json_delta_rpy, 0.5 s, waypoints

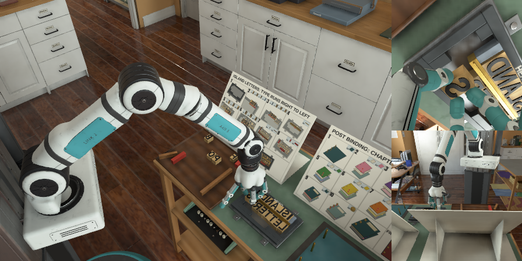R 658 -65 69, 4 -10 -99, 37 -92 10, 24, tips 0 -20 147, 105 -34 135, 12 16 147, -11 16 146, -107 -34 135. Base. Camera 288 -684 1057, 21 70 -68, 94 -33 -5

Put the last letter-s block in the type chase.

{"arm": {"position": {"x": -0.4, "y": 1.8, "z": -11.7}, "rotation": {"roll": -1.8, "pitch": -1.1, "yaw": -0.5}, "grip": 0.13, "thumb": {"thumb_x": 0.0, "thumb_y": 2.0, "thumb_z": -1.4}, "index": {"index_x": -0.3, "index_y": 0.1, "index_z": 0.2}, "middle": {"middle_x": -0.4, "middle_y": -2.0, "middle_z": -0.7}, "ring": {"ring_x": -1.0, "ring_y": -2.0, "ring_z": 0.0}, "little": {"little_x": 0.3, "little_y": 0.2, "little_z": 0.3}}}
